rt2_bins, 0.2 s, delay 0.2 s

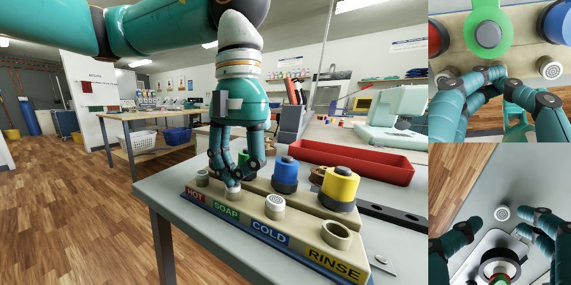R 398 -177 67, 0 0 -100, 66 75 1, 40, tips 0 -29 146, 12 28 147, -12 28 146. L 338 197 68, 1 -1 -100, 3 -100 1, 0, tips 0 1 142, 12 -1 144, -12 0 144. Base. Camera 171 68 188, 66 70 -28, 73 -68 0

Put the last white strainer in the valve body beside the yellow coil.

0 130 126 118 128 128 128 174 128 128 128 128 128 128 128 128 128 128 128 137 128 128 128 255 128 133 131 128 124 130 128 123 130 128 128 128
